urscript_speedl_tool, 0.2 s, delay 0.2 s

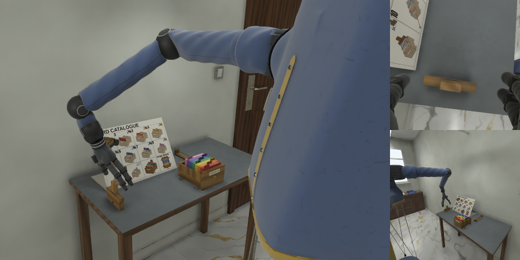R -316 653 1179, 27 93 24, 73 -4 -69, 147, tips 0 -85 177, 15 85 178, -15 84 178. Base. Camera 788, 2 33 94, 100 -5 0

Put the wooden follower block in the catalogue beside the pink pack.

speedl(in_tool([-0.046, -0.020, 0.117, -0.02, -0.02, 0.07]), a=5)
rq_move(10)
set_thumb([0.000, 0.000, 0.000])
set_index([0.000, 0.000, 0.000])
set_middle([0.000, 0.000, 0.000])
set_base([0.000, 0.000, 0.00])
